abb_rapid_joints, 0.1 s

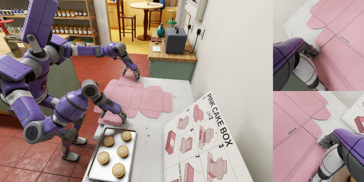R joints 88 37 -32 101 47 -99 28, 587 -207 22, -13 -2 -99, 98 11 -14, 96, tips 15 -12 123, 21 106 124, 4 107 125, -13 107 122. L joints 101 43 -51 93 59 -86 25, 614 200 22, -13 4 -99, -96 23 13, 96, tips 15 12 123, 21 -106 124, 4 -106 125, -13 -107 122. Torso joints 295. Base. Camera 777 -663 593, -10 77 -63, 99 13 0
T_ROB_R: MoveAbsJ [88.0,37.3,-32.2,101.3,46.8,-99.4,27.9], vmax, fine, tool0;
T_ROB_R: g_MoveTo 96.0;
T_ROB_R: Set_thumb [15.0,-12.1,123.1];
T_ROB_R: Set_index [21.1,106.0,123.8];
T_ROB_R: Set_middle [3.9,106.5,124.9];
T_ROB_R: Set_ring [-12.5,106.7,121.6];
T_ROB_L: MoveAbsJ [100.9,42.8,-51.1,93.1,59.3,-85.8,25.3], vmax, fine, tool0;
T_ROB_L: g_MoveTo 96.0;
T_ROB_L: Set_thumb [15.0,12.1,123.0];
T_ROB_L: Set_index [21.1,-105.7,124.2];
T_ROB_L: Set_middle [3.9,-105.7,125.1];
T_ROB_L: Set_ring [-12.5,-106.9,121.5];
Set_torso [294.9];
Set_base [0.0,0.0,0.0];

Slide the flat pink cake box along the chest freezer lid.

T_ROB_R: MoveAbsJ [88.5,37.0,-32.3,100.7,47.1,-99.9,27.7], vmax, fine, tool0;
T_ROB_R: Set_thumb [14.9,-12.0,123.1];
T_ROB_R: Set_index [21.1,105.6,124.2];
T_ROB_R: Set_middle [3.9,106.3,125.3];
T_ROB_R: Set_ring [-12.6,106.7,121.6];
T_ROB_L: MoveAbsJ [101.2,42.5,-50.9,92.3,59.8,-86.0,24.9], vmax, fine, tool0;
T_ROB_L: Set_thumb [15.0,10.1,124.0];
T_ROB_L: Set_index [21.1,-102.7,125.2];
T_ROB_L: Set_middle [3.9,-101.7,125.1];
T_ROB_L: Set_ring [-12.6,-103.9,121.5];
Set_base [0.0,-0.1,0.0];
